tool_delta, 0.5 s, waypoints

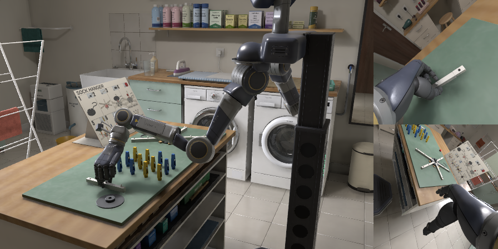R 311 431 1839, 0 100 0, -94 0 -33, 96, tips 15 -12 123, 21 106 124, 4 106 125, -13 107 122, -28 104 102. L -292 567 1138, 0 100 0, 46 0 89, 10, tips 15 -29 125, 15 -64 126, 7 -43 74, -10 -40 66, -21 -39 59. Base. Camera 603, 0 30 95, 100 1 0

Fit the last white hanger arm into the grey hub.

R500500500500500500500 L500500505500500500490t500495499i501507499m500500500r500500500l500500500 B500500500
